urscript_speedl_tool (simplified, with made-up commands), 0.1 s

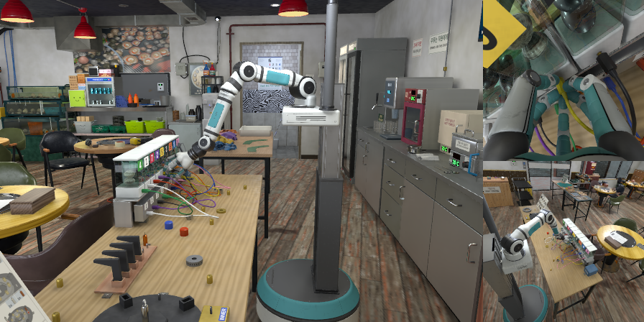R -373 451 1844, -79 61 7, 61 79 -5, 16, tips 0 -25 147, 12 -5 142, 7 9 142, -7 10 142, -13 -3 143. Base. Camera 1418, 0 21 98, 100 1 0

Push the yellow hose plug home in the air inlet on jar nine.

speedl(in_tool([0.002, -0.004, 0.007, 0.00, 0.00, 0.00]), a=5)
rq_move(252)
set_thumb([0.000, 0.000, 0.000])
set_index([0.000, 0.000, 0.000])
set_middle([0.000, 0.000, 0.000])
set_ring([0.000, 0.000, 0.000])
set_little([0.000, 0.000, 0.000])
set_base([0.000, 0.000, 0.00])
